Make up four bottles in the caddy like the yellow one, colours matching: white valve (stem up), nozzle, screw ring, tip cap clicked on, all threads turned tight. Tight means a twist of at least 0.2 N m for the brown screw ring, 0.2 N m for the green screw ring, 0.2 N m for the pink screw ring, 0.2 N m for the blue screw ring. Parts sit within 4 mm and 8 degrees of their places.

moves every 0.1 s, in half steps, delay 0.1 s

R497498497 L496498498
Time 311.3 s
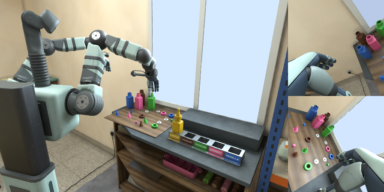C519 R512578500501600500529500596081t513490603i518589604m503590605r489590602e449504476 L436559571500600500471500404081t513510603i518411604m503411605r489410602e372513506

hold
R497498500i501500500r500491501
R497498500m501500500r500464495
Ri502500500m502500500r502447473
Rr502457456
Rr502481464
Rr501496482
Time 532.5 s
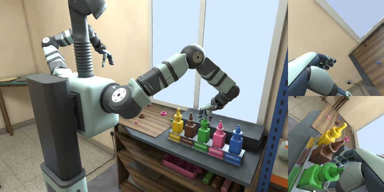C519 R578609468500600500467500594035t512514604i520562605m505561605r492534552e542515426 L440547570500600500450500413081t513510603i518411604m503411605r489410602e368511526

R500500497499614501500t503521495i499491498m500490497r500500498
R500502497499616499500t503523495i499489498r500500498e441450536
R500500497499612499500r500500498
R499500499499610499500r500501498
R500500500499608499500
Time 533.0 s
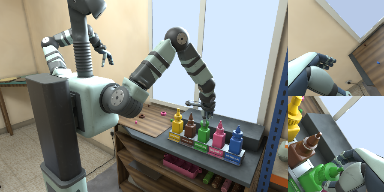C519 R578609467500600499557501582035t512514604i520562605m505561605r492534549e530504432 L439547570500600500450500413081t513510603i518411604m503411605r489410602e368511526

R499500499500606500500
R499500499500606500500
R499500499500608500500m500489497r500501499
R500500500499612499500
R499500499499614499500
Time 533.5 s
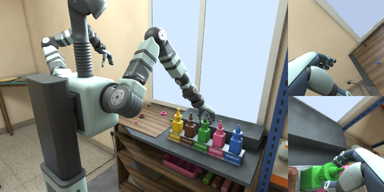C519 R578609467500600500599500488035t512514604i520562605m505561605r492535547e511506457 L439547570500600500450500413081t513510603i518411604m503411605r489410602e368511526

R499500499500616500500
R499500499500616500500
R499502499500616500500
R497502497500616500500
R496500496499616501500
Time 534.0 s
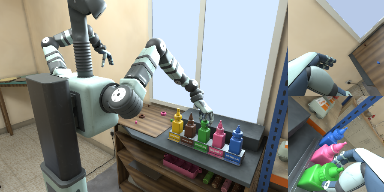C519 R578609467501600499537499407035t512514604i520562605m505561606r492536547e519519464 L439547570500600500450500413081t513510603i518411604m503411605r489410602e368511526

R494500497500614503500t504523495
R496500498501614501500
R499500499500614500500
R499500499500614500500e561556468
R497500500501614501500
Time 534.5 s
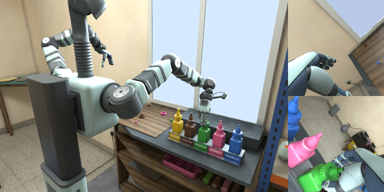C519 R578610467500600499444499417034t513514605i520562605m505561606r492536547e532533462 L439547570500600500450500413081t513510603i518411604m503411605r489410602e368511526

R497500500501600501500
R499500499500582500500e540522458
R497500497500552500500
R497500497
hold
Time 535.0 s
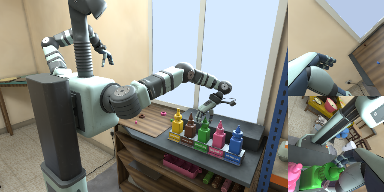C519 R578610467500600499401500487034t513514605i520562605m505561606r492536547e544540451 L440547570500600500450500413081t513510603i518411604m503411605r489410602e368511526

hold
hold
hold
R497500497501502501500t501515497i499492499m500493498
Rt500504500i500498500m500498500
R499500499500504500500t500499500i500501500m500501500
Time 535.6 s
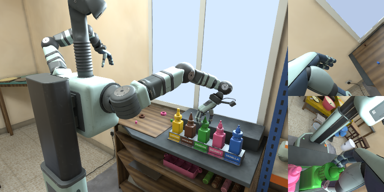C519 R577610467500600499401500487035t513514605i520562605m505561606r492536547e544540451 L439547570500600500450500413081t513510603i518411604m503411605r489410602e368511526

R499500499500498500500
R497498497500474500500i500501500m500501500
R497498497500444500500t501500500i500501500m500501500
R497498497501414499500t500497500i500504500m500504500
R497498497501394499500t500493500i500507500m500510500r500499503
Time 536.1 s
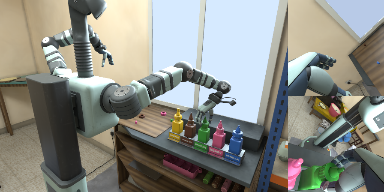C519 R578610467500600499408499460039t514512605i520564605m505563606r492536547e539537456 L440547570500600500450500413081t513510603i518411604m503411605r489410602e368511526

R499496496501386499500t499495500r500499504
R500496497499386499500t499498500m500504500r500500505
R502498496499386499500t499501500r500499505
R502498496500386500500r500499504
R502498496501384499500i499500500r500499503
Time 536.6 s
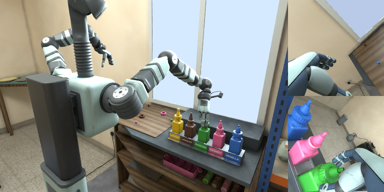C519 R578610467500600499491499400051t513507605i521571605m505571606r492534553e522523464 L439547570500600500450500413081t513510603i518411604m503411605r489410602e368511526

R502500496501384499500e432444503
R503500497500386500500
R503500497500386500500e465454480
R501500499503386500500m500500499
R501500499503386500500
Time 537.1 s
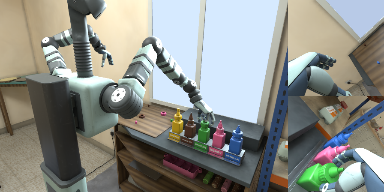C519 R578609467500600499577499436050t512508605i520571605m505571606r492534555e510511463 L439547570500600500450500413081t513510603i518411604m503411605r489410602e368511526

R503498500501386499500
R503498500501388499500
R501500499500394500500
R501500499500398500500
R501500499501396501500
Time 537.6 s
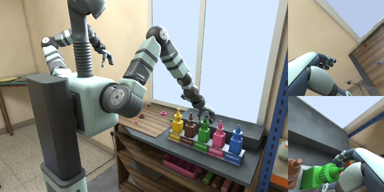C519 R578609467500600499591500542050t512508605i520571605m505571605r492534555e521502443 L439547570500600500450500413081t513510603i518411604m503411605r489410602e368511526

R501500499501392501500
R500500500501388499500
R499500501501384499500
R497500500503384500500
R497498500501384501500
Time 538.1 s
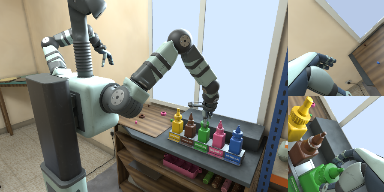C519 R578610468500600499513501599050t512508605i520571605m505571605r492534555e539511427 L440547570500600500450500413081t513510603i518411604m503411605r489410602e368511526

R496498498500394500500
R494500497500412500500
R494500497500442500500
R497498497500474500500
hold
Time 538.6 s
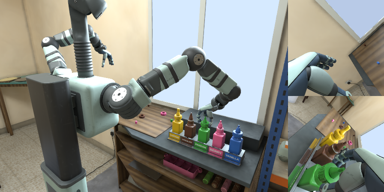C519 R578610468500600500442500581050t512508605i520571605m505571605r492534555e547522427 L440547570500600500450500413081t513510603i518411604m503411605r489410602e368511526

hold
hold
hold
hold
R496500501
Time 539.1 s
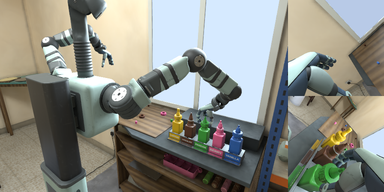C519 R578610468499600500440500580050t512508605i520571605m505571605r492534555e548523427 L440547570500600500450500413081t513510603i518411604m503411605r489410602e368511526

hold
hold
hold
Rt500502500i500497500m500497500
Rt500504500i500495500m500495500
Rt500504500
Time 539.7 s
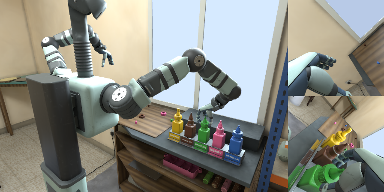C519 R578610468499600500440500580046t513509605i520568605m505568605r492534555e547523427 L440547570500600500450500413081t513510603i518411604m503411605r489410602e368511526

Rt500504500i500495500m500495500
Rt500504500i500495500m500495500
Rt500504500i500495500m500495500
Rt500499500i500494500m500495500
Rt500504500i500498500m500499500
